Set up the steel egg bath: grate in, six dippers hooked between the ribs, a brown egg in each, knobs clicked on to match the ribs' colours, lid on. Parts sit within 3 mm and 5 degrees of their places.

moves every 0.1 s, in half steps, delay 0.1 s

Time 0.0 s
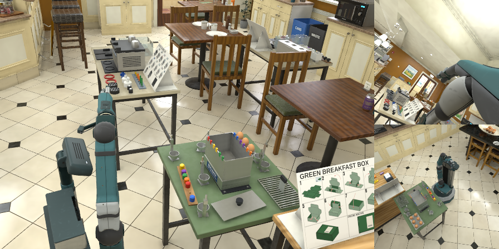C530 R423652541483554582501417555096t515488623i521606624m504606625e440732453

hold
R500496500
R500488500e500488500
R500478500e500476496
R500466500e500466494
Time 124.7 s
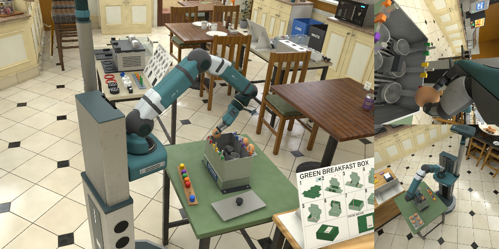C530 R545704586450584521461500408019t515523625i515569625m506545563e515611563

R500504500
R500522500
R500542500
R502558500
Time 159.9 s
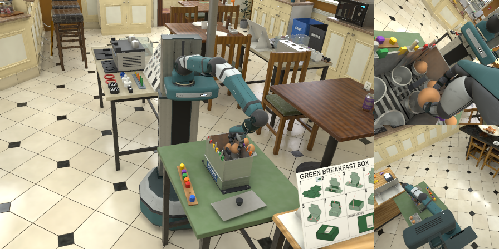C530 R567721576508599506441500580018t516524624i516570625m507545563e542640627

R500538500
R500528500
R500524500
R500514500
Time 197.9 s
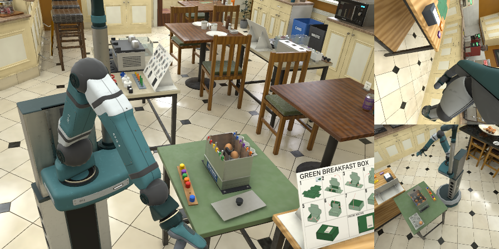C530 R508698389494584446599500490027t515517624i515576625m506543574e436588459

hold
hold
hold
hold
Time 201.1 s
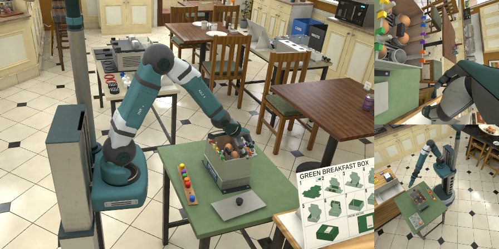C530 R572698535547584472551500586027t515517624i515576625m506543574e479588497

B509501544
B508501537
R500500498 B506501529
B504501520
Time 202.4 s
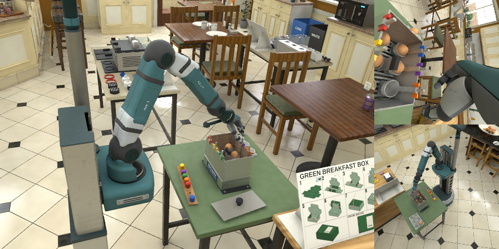C530 R567695557551584480537500593027t515517624i515576625m506543574e479587505

R506504594500486500500
R504520602500484500500
R500528602500484500500
R500530604502486500500
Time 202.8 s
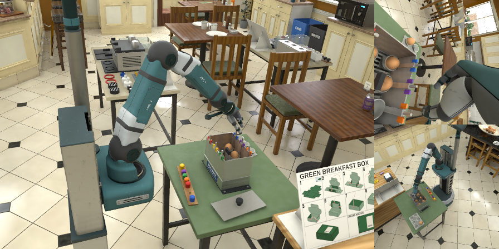C530 R569692575552584485528500596027t515517624i515576625m506543574e483590512

R500530606502486500500
R501530608502486500500
R500528606500486500500
R500528604500486498500
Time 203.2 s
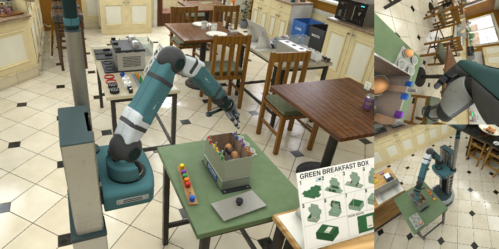C530 R569699596553584490518500598027t515517624i515576625m506543574e489598524

R500530606502488498500
R500530606502490500500
R502532604502490500500
R502534604502490498500
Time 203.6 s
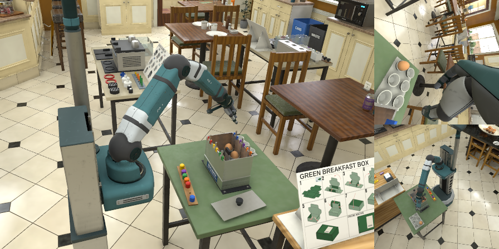C530 R570705618554584494509501600027t515517624i515576625m506543574e494610536

R500546598502490498500
R500558590502492500500
R500576574502494500500
R501588556502494498500
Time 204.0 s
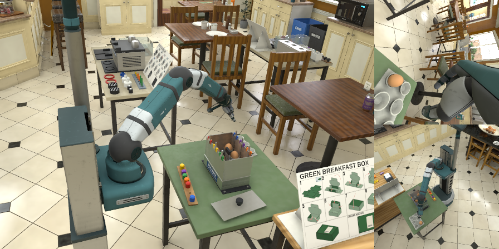C530 R571714638554584498503500600027t515517624i515576625m506543574e497626548

R499596536
R498594520
R498578508
R498556502
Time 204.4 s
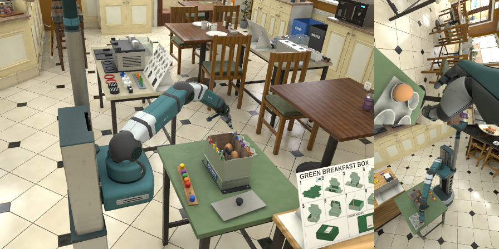C530 R571732646554584500500500600027t515517624i515576625m506543574e500644555

R498528500
hold
R500500500500500500500
hold
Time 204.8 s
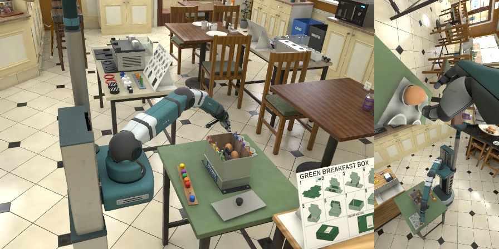C530 R571740647554584500500500600027t515517624i515576625m506543574e500650556

hold
R500520500
R500538500
R500544500
R500534500
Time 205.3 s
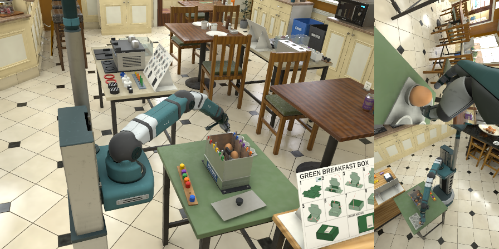C530 R571745647554584500500500600027t515517624i515576625m506543574e501653556

R500518500
R500506500
hold
hold
R500500500t501505500i500495500
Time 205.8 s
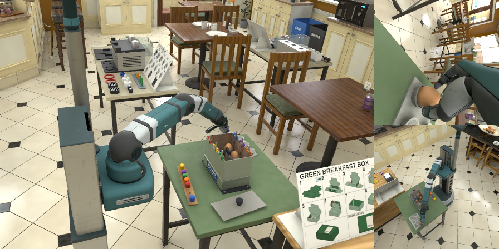C530 R571749647554584500500500600027t515517624i515576625m506543574e501657556

hold
Rt500505500i500495500
Rt500504500i500495500
Rt500501500i500498500
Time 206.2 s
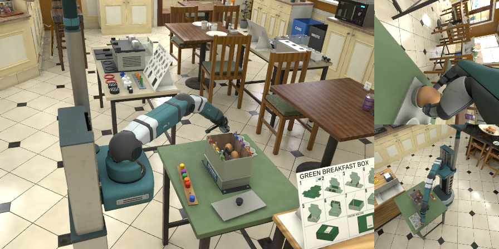C530 R571749647554584500500500600021t515522624i515572626m506543574e501657556

Rt501504499i501495499
Rt501508498i501491498m501500497
Rt501511498i501490498
Rm500500497
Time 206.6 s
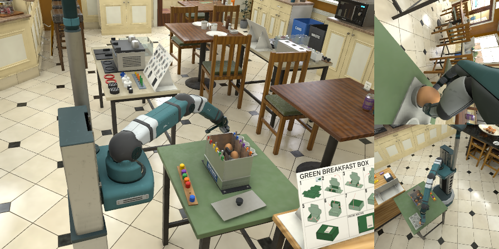C530 R571749647554584500500500600019t515522624i516570625m506543572e501657556

Rt501511498i501489498m500500497
Rm500500497
Rm500500497
hold
R500494500m500500497
R500482500
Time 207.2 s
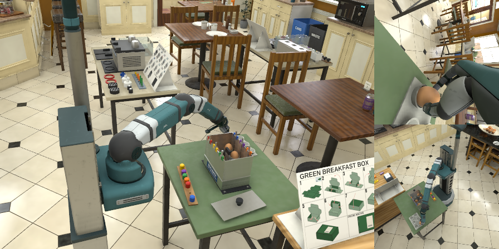C530 R571748647554584500500500600018t515523624i515570626m506543567e501657556

R500462500
R500438500m500501498
R500418498
R500402498
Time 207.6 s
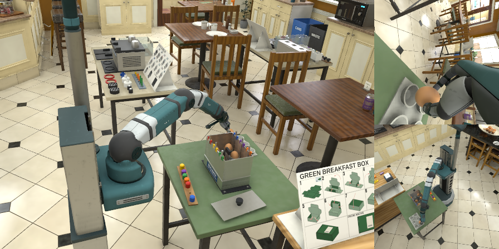C530 R571741647555584500500500600019t515523624i515570626m506544565e501651556

R502392496
R502390492
R501394478498502502500
R501402460498504502500
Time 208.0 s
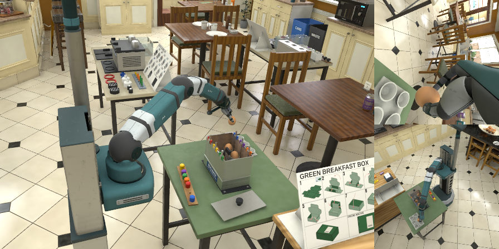C530 R571717646555584500500500600019t515523624i515570626m506544563e498636552

R501414438500506500500
R500430420500508500500
R502446406500508500500
R502460398498510500500
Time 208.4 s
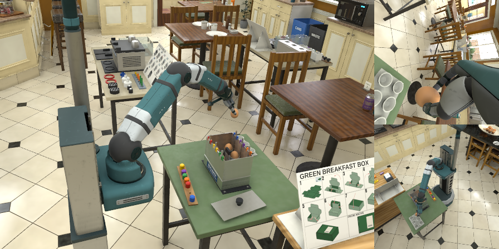C530 R571700632555584498505499600019t515523624i515569626m506544563e495618543

R504470394498512502500
R503474392498512502500
R503476392500512500500
R503476392500514500500
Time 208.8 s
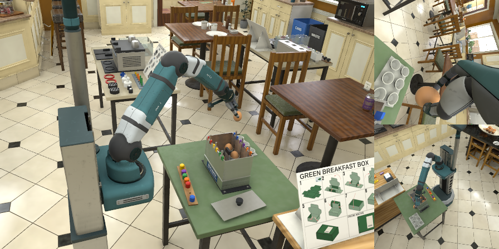C530 R571694611554584494512500599019t515523624i515569626m506544563e491604531

R505476392498514502500
R505476390498514502500
R505478390498516500500
R503478390500516500500
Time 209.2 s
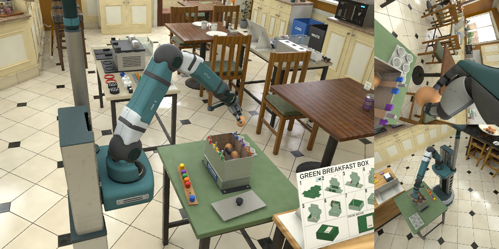C530 R571689591553584489521500598019t515523624i515569626m506544563e486594519

R505490392500516500500
R506510394498516500500
R506540410498514502500
R505568438500510502500
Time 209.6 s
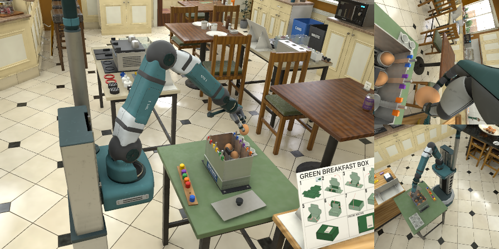C530 R571688570552584483532499595019t515523624i515569626m506544563e481588509

R505578464500506500500
R504566484
R502542492
R500518496
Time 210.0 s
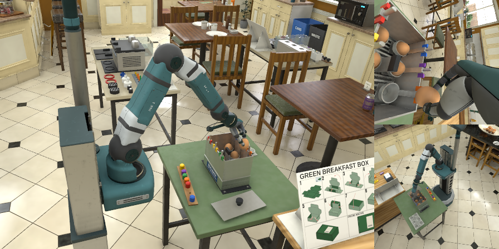C530 R572703561551584480536500593019t515523624i515569626m506544563e487591510

R500502498500500500500
hold
R500500500
R498508500502502498500
R496522500508504496500
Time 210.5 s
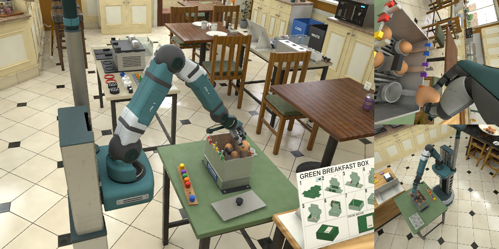C530 R572704560551584480537500593019t515523624i515569626m506544563e488592511

R496544498508504494500
R498564498
R498574500
R500576502
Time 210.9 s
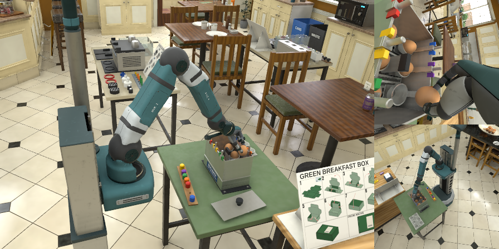C530 R571712560553583483538495592019t515523624i515569626m506544563e493596514

R500566500
R500550500
R498538500
R498530500
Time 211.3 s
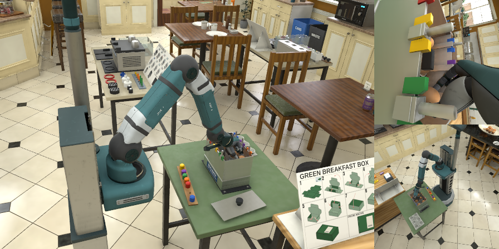C530 R571726560553583483538495592019t515523624i515569626m506544563e501604519

R498520500
R498510500500500500500
hold
hold
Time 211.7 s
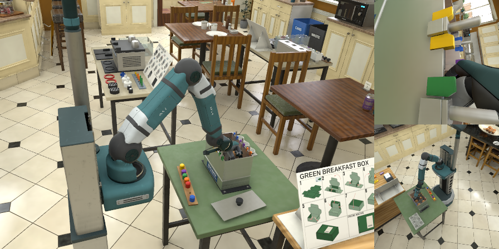C530 R571731560553583483538495592019t515523624i515570626m506544563e503607521

hold
Rt500505499i501495499
Rt501500500i500499500
Rt500498500i500502500
Rt500496500i500504500
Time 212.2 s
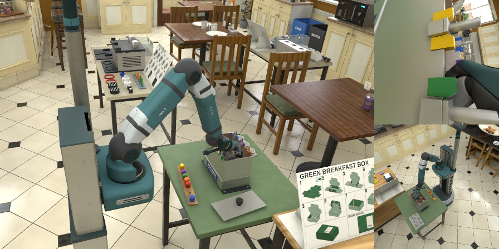C530 R571731561553583483538495592021t515522624i515571626m506544563e503607521

Rt500495500i500506500m500499503
Rm500500506
Rt500498500i500502500m500499507
Rm500500506
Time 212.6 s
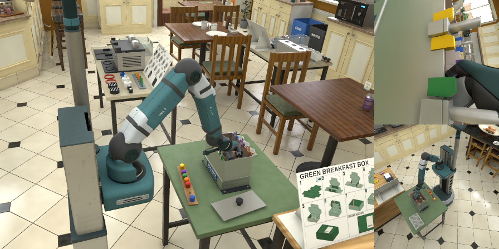C530 R571731561553583483538495592028t515517624i515576626m506544568e503607521

Rm500500505
hold
Rt500501500
hold
hold
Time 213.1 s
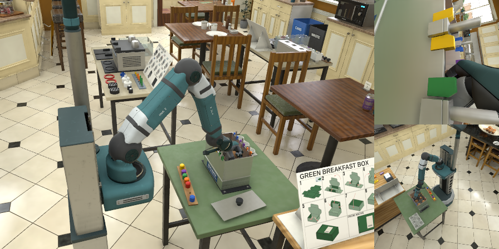C530 R571731561553583483538495592028t515517624i515576626m506544574e503607521

R500482500
R500462500
R500448500
R500444500
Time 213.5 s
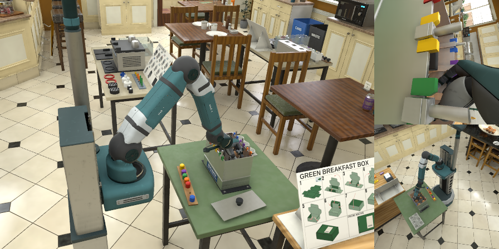C530 R571726561553583483538495592027t515518624i515576626m506544574e501604520

R502442500
R500442498
R500448498
R500458500
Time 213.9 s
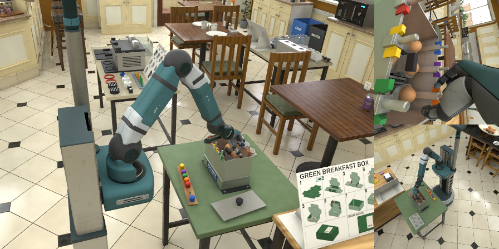C530 R571714560553583483538495592027t515518624i515576626m506544574e494597515

R502476500
hold
hold
hold
R498478500t500505500i500494500
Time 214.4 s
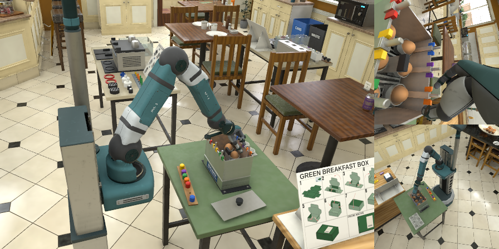C530 R571709561553583483538495592027t515518624i515576626m506544574e491594513

R494454502
R474438507504502506500
R448440513508504512500t500504500i500495499
R424466520510504516500t500510498i501489497m500500498
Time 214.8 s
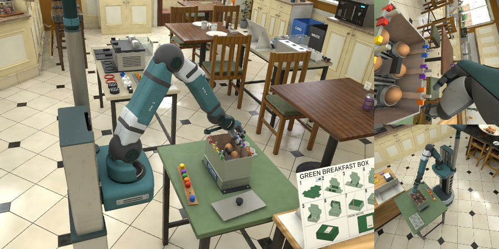C530 R569702561552584484539494592020t515522624i515571626m506544574e485591510

R411498526510504520500t500501500i499500500m500500501
R405518528511504522500m500500501
R403522530511504524500i499506501
R401524528511504524500i500502500
